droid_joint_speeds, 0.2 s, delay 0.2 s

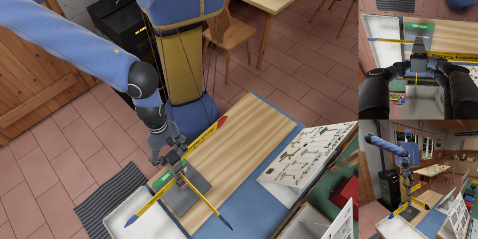R joints 113 45 -125 104 -61 6 33, 810 -295 1173, 14 6 -99, -42 91 0, 37, tips 0 -29 176, 15 30 177, -15 29 178. Torso joints 922. Base. Camera 1137 -294 1922, -52 8 -85, 30 95 -10

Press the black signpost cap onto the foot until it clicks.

[-0.06, -0.01, 0.00, -0.01, 0.04, -0.05, 0.00, 0.86, 0.000, 0.000, 0.000, 0.000, 0.000, 0.000, 0.000, 0.000, 0.000, 0.000, 0.000, 0.000, 0.00]
